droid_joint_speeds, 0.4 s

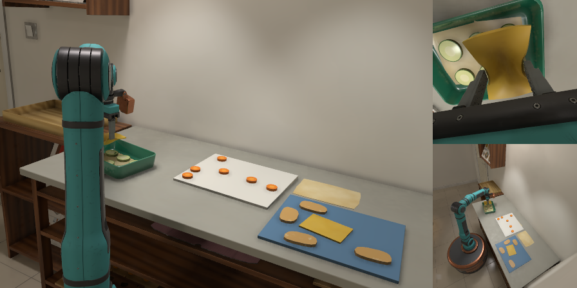R joints -34 3 101 0 75 48, 580 346 108, 0 0 -100, 24 97 0, 61. Camera -574 -574 600, 87 35 -33, 40 -92 7

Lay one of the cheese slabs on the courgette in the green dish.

[0.01, -0.01, 0.00, 0.00, 0.00, -0.01, 0.44]
